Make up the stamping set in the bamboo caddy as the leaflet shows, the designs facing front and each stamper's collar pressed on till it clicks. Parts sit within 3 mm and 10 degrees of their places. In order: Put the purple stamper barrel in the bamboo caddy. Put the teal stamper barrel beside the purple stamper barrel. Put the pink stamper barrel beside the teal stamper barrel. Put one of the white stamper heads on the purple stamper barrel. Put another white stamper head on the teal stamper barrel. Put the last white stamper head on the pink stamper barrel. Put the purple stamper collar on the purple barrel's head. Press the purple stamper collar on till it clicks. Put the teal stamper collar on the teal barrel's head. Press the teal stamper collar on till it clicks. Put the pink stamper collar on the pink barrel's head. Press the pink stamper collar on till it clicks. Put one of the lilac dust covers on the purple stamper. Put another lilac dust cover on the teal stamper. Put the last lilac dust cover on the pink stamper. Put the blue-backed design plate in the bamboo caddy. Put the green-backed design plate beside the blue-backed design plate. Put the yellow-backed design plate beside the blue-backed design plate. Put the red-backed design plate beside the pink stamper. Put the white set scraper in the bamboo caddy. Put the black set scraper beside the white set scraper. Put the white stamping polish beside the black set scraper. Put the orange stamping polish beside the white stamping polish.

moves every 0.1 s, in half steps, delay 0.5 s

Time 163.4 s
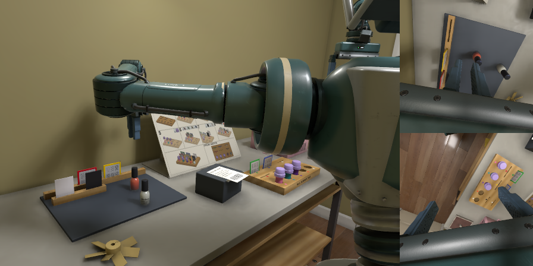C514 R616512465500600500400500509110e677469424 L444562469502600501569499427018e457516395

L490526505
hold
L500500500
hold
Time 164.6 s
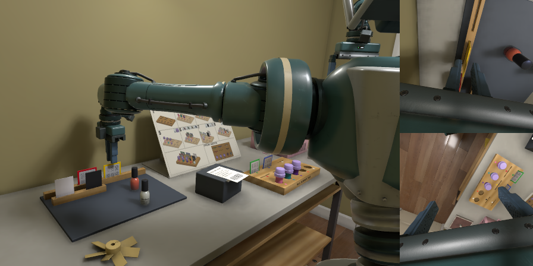C514 R616512465500600500400500509110e677469424 L429586470500600500569500427018e459518403

hold
hold
hold
hold
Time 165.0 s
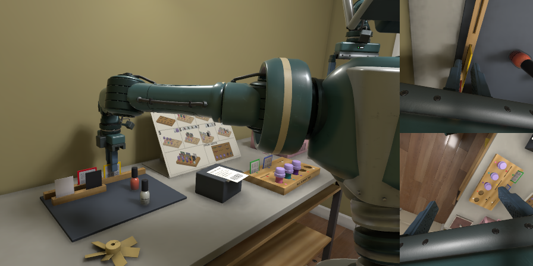C514 R616512465500600500400500509110e677468424 L429591470500600500569500427013e459519404

L500492500
L500470500
L504442498
L520418494
L535404492
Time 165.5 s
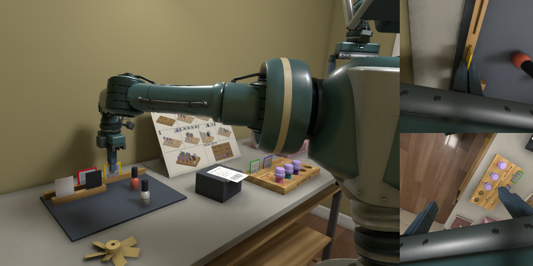C514 R616512465500600500400500509110e677468424 L429591471500600500569500427001e459519404

L545402493
L552412497
L558442499
L568468503
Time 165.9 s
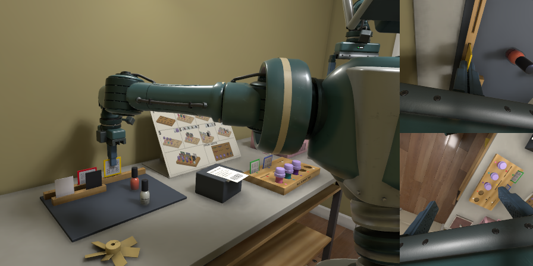C514 R616512465500600500400500509110e677468424 L430582470500600500569500427001e458517400

L591492508
L614504513
L624508517
L627510522
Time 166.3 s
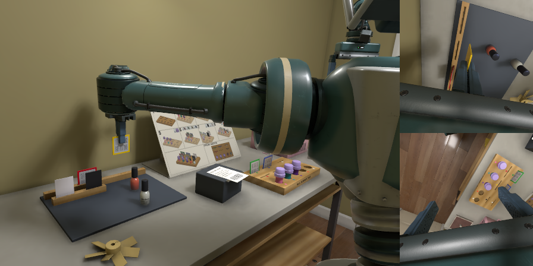C514 R616512465500600500400500509110e677469424 L439564469500600501569500427001e457516396

L627512525500498500500e514488546
L628512527e519484556
L630508528e523484563
L627508528e532488574
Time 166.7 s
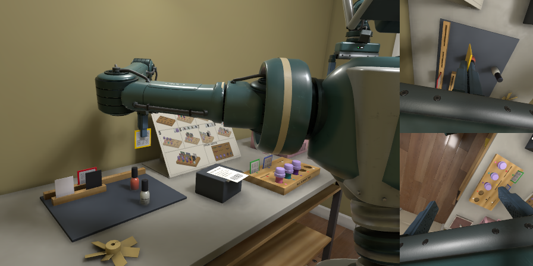C514 R616512465500600500400500509110e677468424 L462561471500600500569500427001e458516397

L623508530500498497500e540488578
L626510532e548486580
L626510532
L624510534
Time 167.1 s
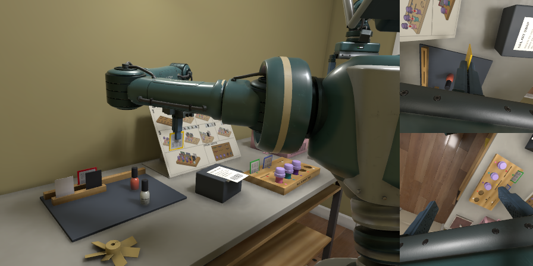C514 R616512465500600500400500509110e677468424 L487563476499600500569501428001e460513406

L626512532500498500500
L624514534
L624516537
L620520535e594502560
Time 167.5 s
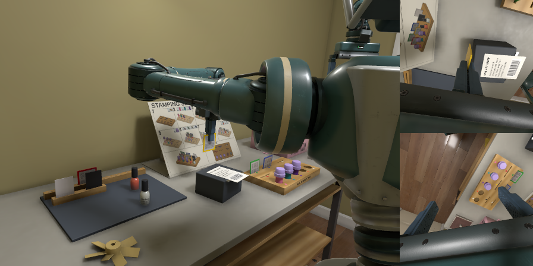C514 R616512465500600500400500509110e677469424 L518565484500600500570500429001e472510428

L617530533e601506553
L610540532501500499500
L593546529
L572550523
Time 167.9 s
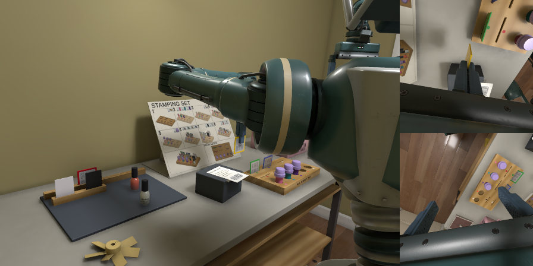C514 R616512465500600500400500509110e677469424 L546568491499600500571500429001e491510445

L544550514
L520542508
L504524504
hold
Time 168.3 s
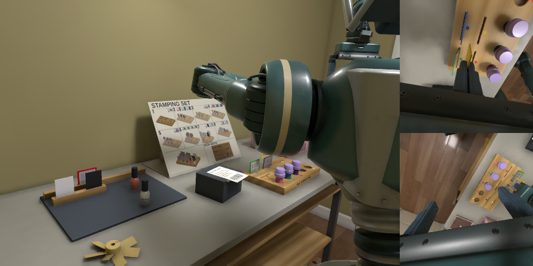C514 R616512465500600500400500509110e677469424 L571575499500600500571500429001e513513456

hold
hold
hold
L499502501
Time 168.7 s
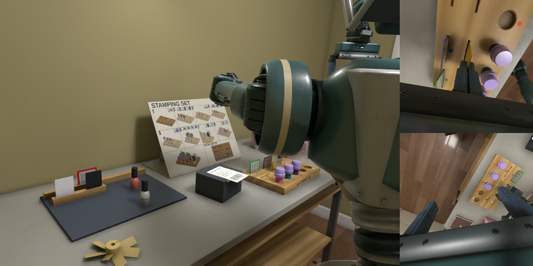C514 R616512465500600500400500509110e677469424 L580585501500600500571500429001e520518457

L499506501
L499510501
L499512501
L500512500
L500512500
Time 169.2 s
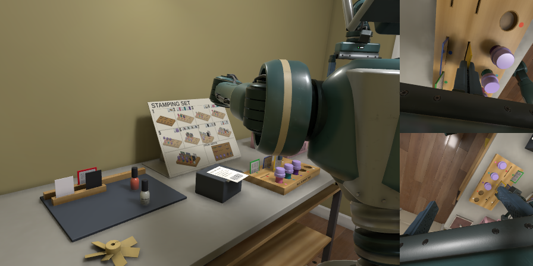C514 R616512465500600500400500509110e677469424 L580585501500600500571500429001e519518457

L500510500
L500510500
L500512500
L500512500
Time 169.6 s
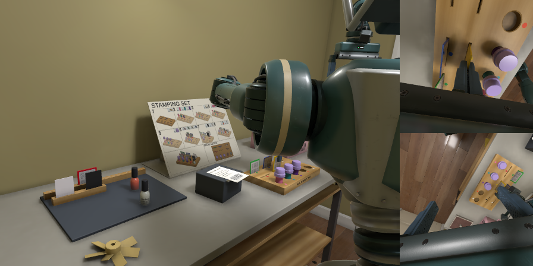C514 R616512465500600500400500509110e677469424 L579588502500600500571500429001e520519457

L500512500
L500508500
hold
hold
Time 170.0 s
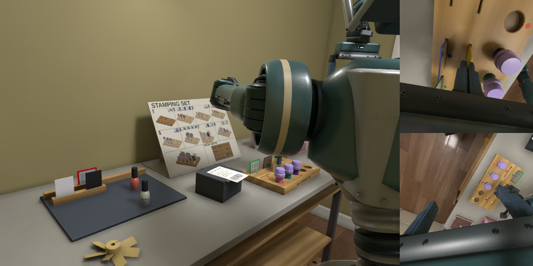C514 R616512465500600500400500509110e677469424 L579590502500600500571500429001e520520457

L500500500
hold
hold
hold
L500500500500500500512
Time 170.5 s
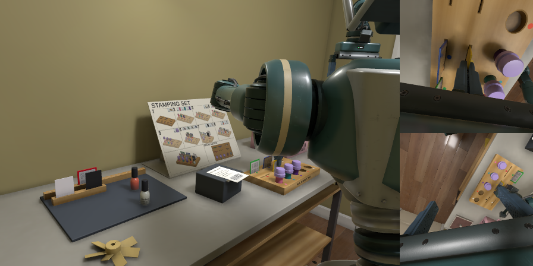C514 R616512465500600500400500509110e677469424 L579591502500600500571500429001e520521457

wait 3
L500498500
L500480500
L499458499
L488450495
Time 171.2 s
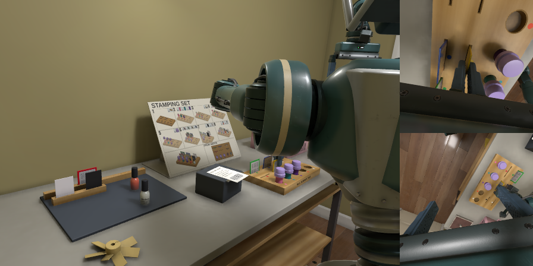C514 R616512465500600500400500509110e677469424 L579591502500600500571500429013e520521457

L473454491500500500505
L444470484
L416482476
L391488467
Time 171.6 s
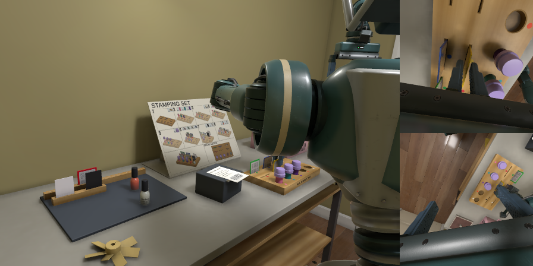C514 R616512465500600500400500509110e677469424 L579588502500600500571500429013e519519457

L377490462
L373490461
L371490462
L371492462
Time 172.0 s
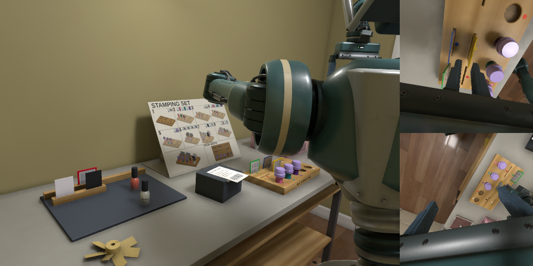C514 R616512465500600500400500509110e677469424 L570580499500600501571500429018e507515454

L373494461e418494415
L374496462499502501500
L373500461
L371502459
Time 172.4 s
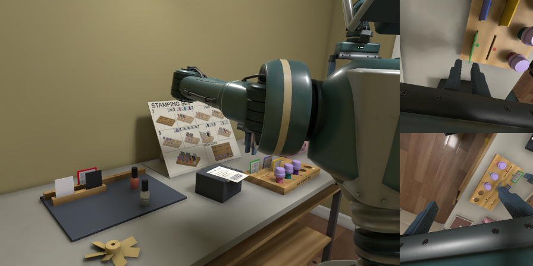C514 R616512465500600500400500509110e677469424 L547578491500600501571500429018e488514444

L370502461
L370502461
L371502459499502501500
L371504459
